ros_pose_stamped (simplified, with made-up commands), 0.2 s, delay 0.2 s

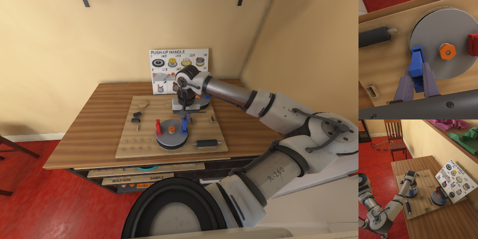R 618 -59 137, 0 1 -100, 2 100 1, 15. Base. Head -4 49. Camera 248 -6 568, 66 -5 -75, -7 -100 0
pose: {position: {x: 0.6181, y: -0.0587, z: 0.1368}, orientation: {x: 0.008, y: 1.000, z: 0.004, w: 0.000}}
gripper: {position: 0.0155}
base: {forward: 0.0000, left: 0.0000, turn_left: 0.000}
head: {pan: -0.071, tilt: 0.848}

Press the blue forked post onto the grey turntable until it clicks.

pose: {position: {x: 0.6182, y: -0.0574, z: 0.1291}, orientation: {x: 0.008, y: 1.000, z: 0.004, w: -0.004}}
gripper: {position: 0.0005}
base: {forward: 0.0002, left: 0.0000, turn_left: 0.000}
